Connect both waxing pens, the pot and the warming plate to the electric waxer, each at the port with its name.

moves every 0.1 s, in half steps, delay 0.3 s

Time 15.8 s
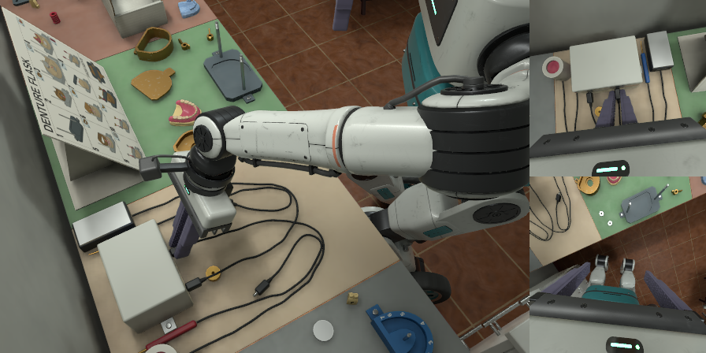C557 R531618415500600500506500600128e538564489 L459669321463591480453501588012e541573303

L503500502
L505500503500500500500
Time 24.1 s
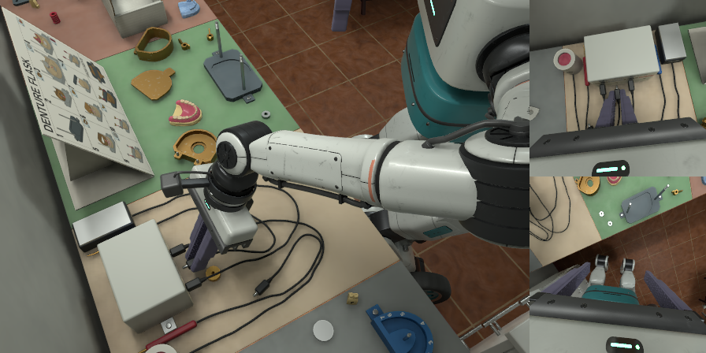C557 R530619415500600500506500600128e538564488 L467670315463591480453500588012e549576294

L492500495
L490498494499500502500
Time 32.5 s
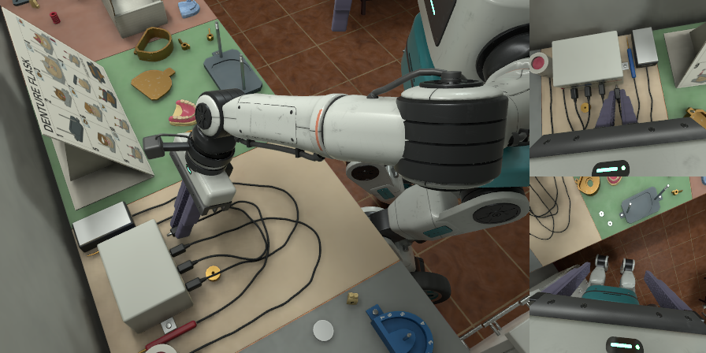C557 R530619415500600500506500600128e537564489 L459670331462591480453500588012e538574306

L492498495
L490498494
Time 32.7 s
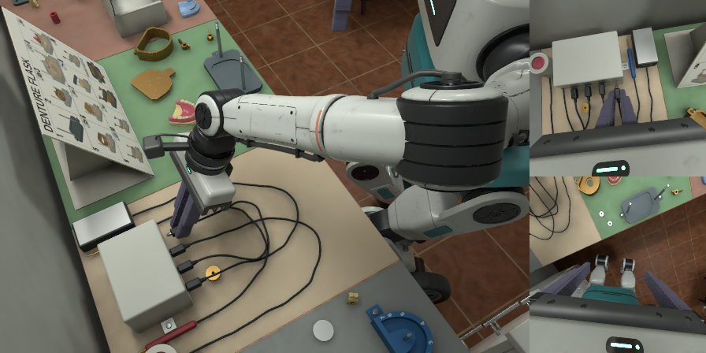C557 R530618415500600500506500600128e537564489 L458670330463591480453500588012e537575305

L486498492499500502500
L484498492498500503500
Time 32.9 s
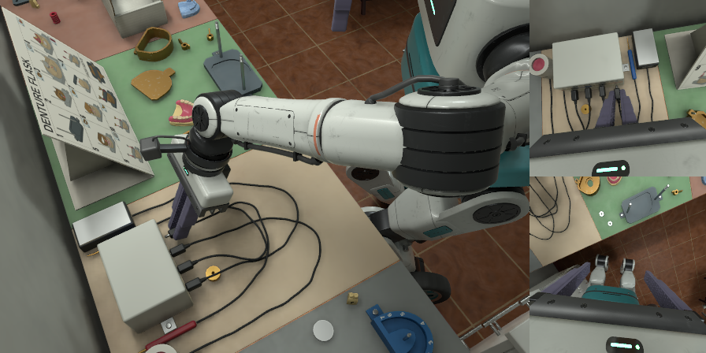C557 R530619415500600500506500600128e537564489 L457670330463591480453500588012e537575305

L482498491497500505500
L480498490
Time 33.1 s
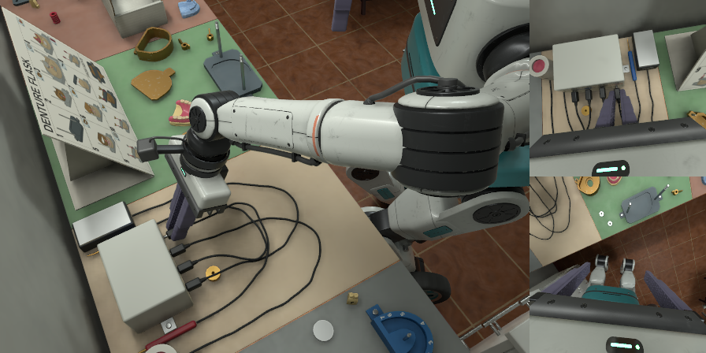C557 R530618415500600500506500600128e537564489 L457670329463591480453500588012e537575305

L479496489499500506500
L475496487497500508500
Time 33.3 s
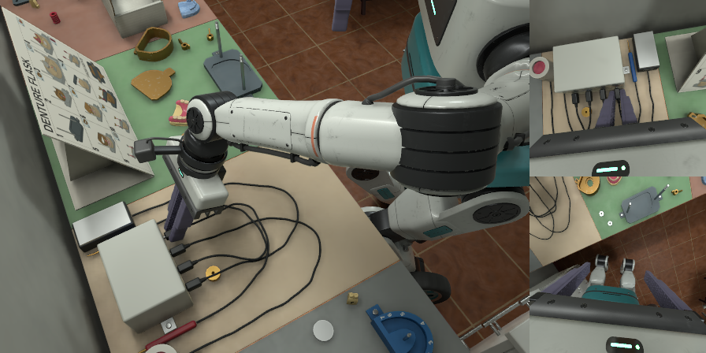C557 R530618415500600500506500600128e537564489 L455670329462590480453500588012e536575306

L473496486
hold
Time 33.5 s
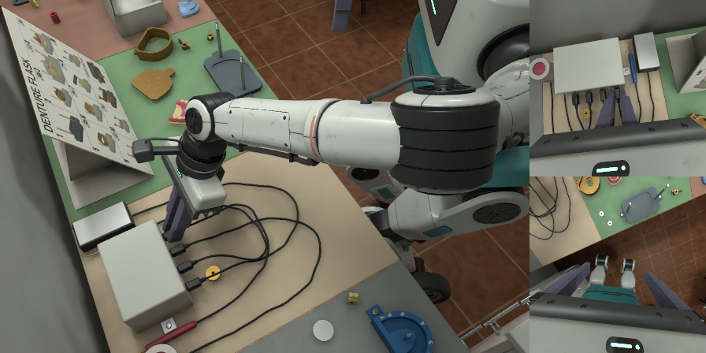C557 R531618415500600500506500600128e538564489 L455670329463591480453500588012e536576306

hold
L484498492499500506500
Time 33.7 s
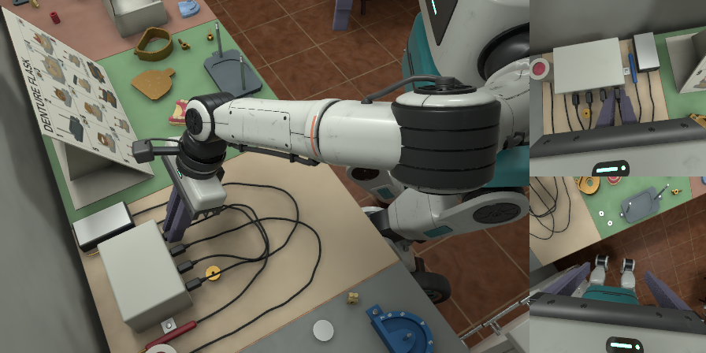C557 R531618415500600500506500600128e538564489 L455670329463591480454500589012e536576306

L493498496498500503500
L500500500499500502500
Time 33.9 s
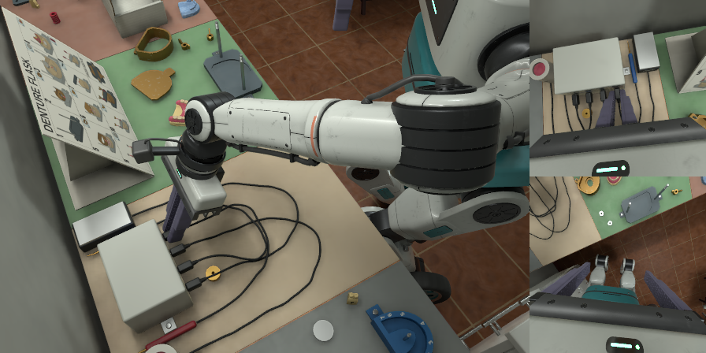C557 R531618415500600500506500600128e537564489 L455670329463591480454500589012e536576306

L503500502500500500500
L505500503
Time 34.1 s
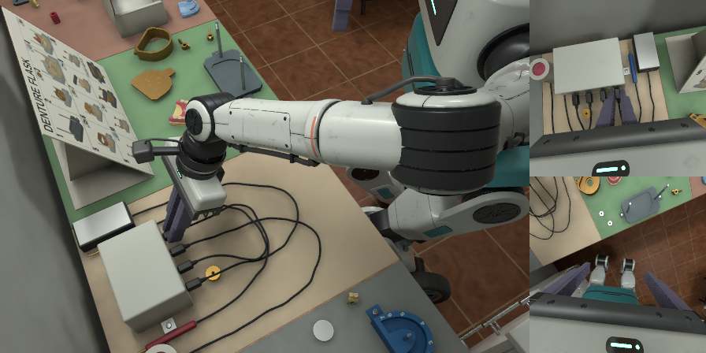C557 R530619415500600500506500600128e537564489 L455670329463591480454500589012e537575305

hold
hold
